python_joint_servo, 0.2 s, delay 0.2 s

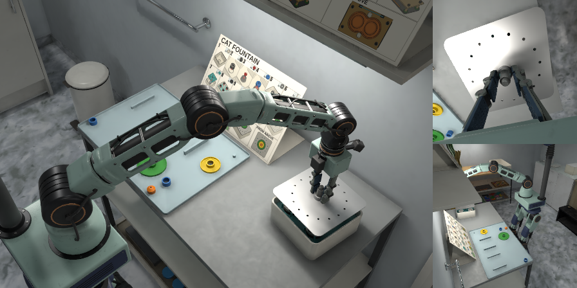R joints 22 60 -6 54 5 67 -18, 628 -283 158, -1 0 -100, -17 -99 0, 31. Torso joints 416. Base. Camera -137 -694 1205, 46 52 -72, 74 -67 -1
arm.servo_j([0.393, 1.039, -0.105, 0.938, 0.093, 1.172, -0.312])
arm.gripper.move(0.031)
torso.move(0.416)
base.move(0.000, 0.000, 0.000)

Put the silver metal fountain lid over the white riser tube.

arm.servo_j([0.394, 1.082, -0.102, 0.961, 0.095, 1.105, -0.314])
arm.gripper.move(0.021)
